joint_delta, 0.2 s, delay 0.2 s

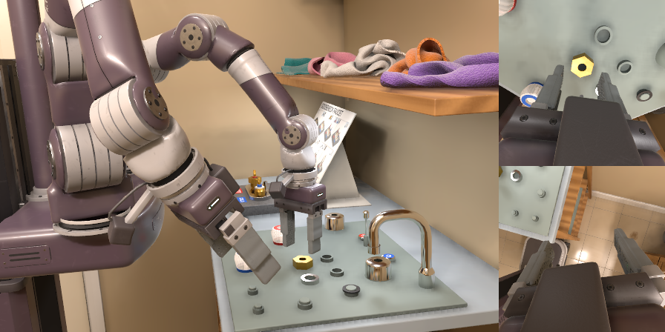R joints 68 3 20 125 50 46 -134, 276 -394 186, 50 23 -83, 43 -90 1, 94. L joints -33 30 32 79 0 39 72, 423 -48 58, -1 0 -100, 64 -77 0, 54. Torso joints 711. Base. Camera 230 -970 423, 10 97 -21, 99 -12 -6

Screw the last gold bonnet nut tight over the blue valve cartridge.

L500528509488500474500500 B500500500
